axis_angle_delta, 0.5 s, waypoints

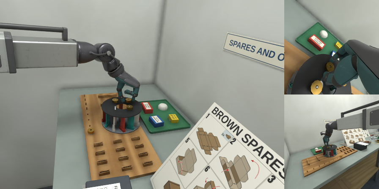R 782 31 961, -1 -1 -100, 98 -20 -1, 11, tips 15 26 122, 15 70 123, 7 33 79, -8 29 72, -17 30 64. Base. Camera 439 -605 1335, 49 76 -43, 86 -50 9

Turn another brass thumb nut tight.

position: 0.1 0.0 0.1; rotation: 0.01 -0.01 1.00 64.3; gripper: 0.7; thumb: 0.0 0.3 0.0; index: 0.0 -0.2 0.0; middle: -0.1 0.3 0.8; ring: -0.1 0.2 0.6; little: -0.1 0.2 0.8
